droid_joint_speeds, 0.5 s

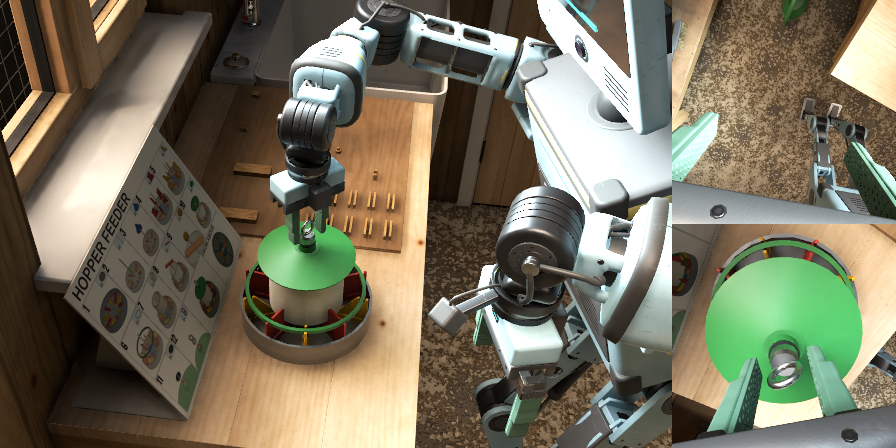R joints 121 24 -96 90 101 -88 -51, 509 -88 207, 0 1 -100, -89 -45 0, 41. L joints 16 126 25 110 131 -94 31, 359 376 397, 0 0 -100, 0 -100 0, 110. Torso joints 460. Base. Camera 633 862 1082, -13 -73 -67, -99 15 4

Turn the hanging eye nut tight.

[-0.07, 0.01, 0.10, 0.00, -0.06, -0.07, -2.15, 0.63, -0.01, 0.00, 0.00, 0.00, 0.00, 0.00, 0.00, 0.00, 0.001, 0.000, 0.000, 0.000]
